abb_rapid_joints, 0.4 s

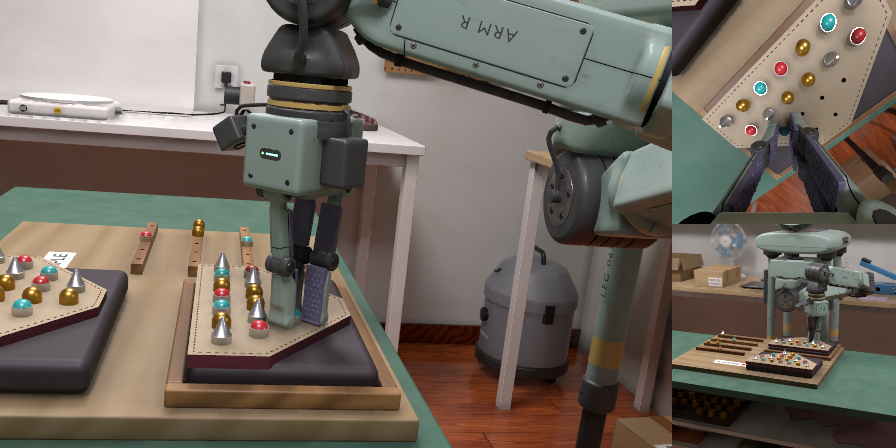R joints -88 104 72 108 71 102 18, 606 230 70, 0 0 -100, -67 -74 0, 14. Torso joints 552. Camera 671 789 258, -16 -96 -21, -99 15 9
MoveAbsJ [-87.7,104.2,72.1,108.0,70.8,102.0,17.6], vmax, fine, tool0;
g_MoveTo 13.8;
Set_torso [552.3];

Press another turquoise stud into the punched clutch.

MoveAbsJ [-87.5,104.4,71.9,107.7,70.5,102.2,17.6], vmax, fine, tool0;
g_MoveTo 27.5;
